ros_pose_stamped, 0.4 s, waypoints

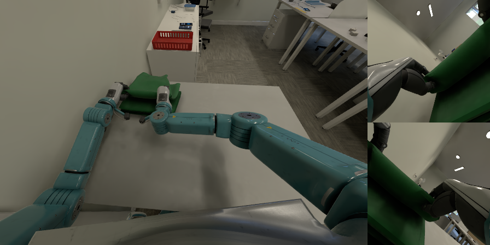R 635 38 99, 69 -9 -72, 71 -9 70, 1, tips 19 42 123, 21 60 126, 3 57 125. L 678 234 100, 69 -10 -72, -71 10 -70, 1, tips 18 -43 122, 22 -60 126, 3 -57 125. Base. Head -6 54. Camera 161 -7 522, 58 -6 -81, -10 -100 0
right_pose: {position: {x: 0.6346, y: 0.0377, z: 0.0986}, orientation: {x: 0.695, y: 0.613, z: 0.248, w: 0.281}}
right_gripper: {position: 0.0012}
right_thumb: {thumb_x: 0.0190, thumb_y: 0.0422, thumb_z: 0.1227}
right_index: {index_x: 0.0210, index_y: 0.0604, index_z: 0.1258}
right_middle: {middle_x: 0.0033, middle_y: 0.0565, middle_z: 0.1253}
left_pose: {position: {x: 0.6776, y: 0.2344, z: 0.0996}, orientation: {x: -0.607, y: 0.700, z: -0.285, w: 0.246}}
left_gripper: {position: 0.0011}
left_thumb: {thumb_x: 0.0180, thumb_y: -0.0425, thumb_z: 0.1225}
left_index: {index_x: 0.0218, index_y: -0.0602, index_z: 0.1263}
left_middle: {middle_x: 0.0026, middle_y: -0.0569, middle_z: 0.1248}
base: {forward: 0.0000, left: 0.0000, turn_left: 0.000}
head: {pan: -0.100, tilt: 0.948}

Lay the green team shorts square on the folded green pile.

right_pose: {position: {x: 0.6190, y: 0.0397, z: 0.0886}, orientation: {x: 0.706, y: 0.605, z: 0.239, w: 0.280}}
right_gripper: {position: 0.0000}
right_thumb: {thumb_x: 0.0210, thumb_y: 0.0755, thumb_z: 0.1036}
right_index: {index_x: 0.0194, index_y: 0.0318, index_z: 0.1117}
right_middle: {middle_x: 0.0047, middle_y: 0.0428, middle_z: 0.1181}
left_pose: {position: {x: 0.6621, y: 0.2369, z: 0.0891}, orientation: {x: -0.605, y: 0.704, z: -0.283, w: 0.242}}
left_gripper: {position: 0.0000}
left_thumb: {thumb_x: 0.0205, thumb_y: -0.0752, thumb_z: 0.1040}
left_index: {index_x: 0.0190, index_y: -0.0310, index_z: 0.1120}
left_middle: {middle_x: 0.0044, middle_y: -0.0452, middle_z: 0.1182}
base: {forward: 0.0000, left: -0.0002, turn_left: 0.000}
